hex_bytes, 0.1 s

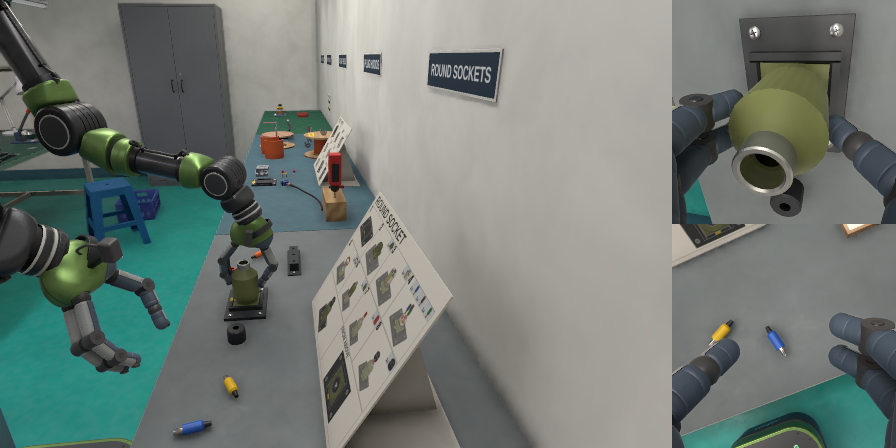R -252 339 452, 56 82 -5, -19 7 -98, 58, tips 0 -38 145, 12 37 147, -12 37 147. L -204 463 830, -20 98 0, 98 20 -3, 50, tips 0 34 145, 12 -33 146, -12 -33 147. Base. Camera 531, 0 37 93, 100 0 0

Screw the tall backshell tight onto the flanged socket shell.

8008008008008008008968008008008008008008008008008008008008038007F1B768008448138007BB8088007C680E800800800
